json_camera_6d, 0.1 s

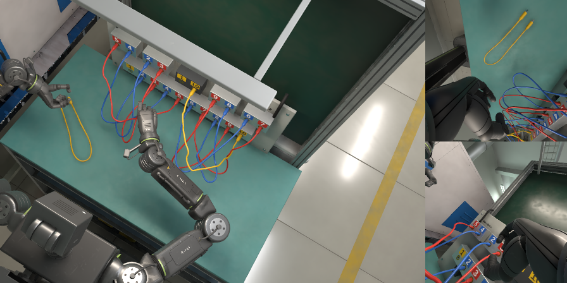R -244 -102 1530, -24 -42 88, 0 -90 -43, 14, tips 14 21 90, 14 58 91, 5 37 63, -8 34 55, -18 33 50. L -478 -155 1526, 92 -3 39, 24 -74 -62, 14, tips 14 -21 90, 14 -58 92, 6 -37 63, -8 -34 55, -18 -33 50. Base. Camera 1710, 13 -37 -92
{"right": {"position": [-0.244, -0.102, 1.530], "rotation": [-0.971, 0.101, -0.216, 0.002, -0.902, -0.431], "gripper": 0.014, "thumb": [0.014, 0.021, 0.090], "index": [0.014, 0.058, 0.091], "middle": [0.005, 0.037, 0.063], "ring": [-0.008, 0.034, 0.055], "little": [-0.018, 0.033, 0.050]}, "left": {"position": [-0.478, -0.155, 1.526], "rotation": [-0.307, -0.669, 0.677, 0.243, -0.742, -0.624], "gripper": 0.014, "thumb": [0.014, -0.021, 0.090], "index": [0.014, -0.058, 0.092], "middle": [0.006, -0.037, 0.063], "ring": [-0.008, -0.034, 0.055], "little": [-0.018, -0.033, 0.050]}, "base": [0.000, 0.000, 0.000]}

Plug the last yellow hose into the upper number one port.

{"right": {"position": [-0.244, -0.102, 1.530], "rotation": [-0.971, 0.101, -0.215, 0.002, -0.902, -0.431], "gripper": 0.014, "thumb": [0.014, 0.021, 0.090], "index": [0.015, 0.059, 0.091], "middle": [0.005, 0.037, 0.063], "ring": [-0.008, 0.033, 0.055], "little": [-0.018, 0.033, 0.050]}, "left": {"position": [-0.470, -0.109, 1.507], "rotation": [-0.415, -0.357, 0.837, 0.170, -0.934, -0.313], "gripper": 0.014, "thumb": [0.014, -0.021, 0.090], "index": [0.014, -0.058, 0.092], "middle": [0.006, -0.037, 0.063], "ring": [-0.008, -0.034, 0.056], "little": [-0.018, -0.033, 0.050]}, "base": [0.000, 0.000, 0.000]}
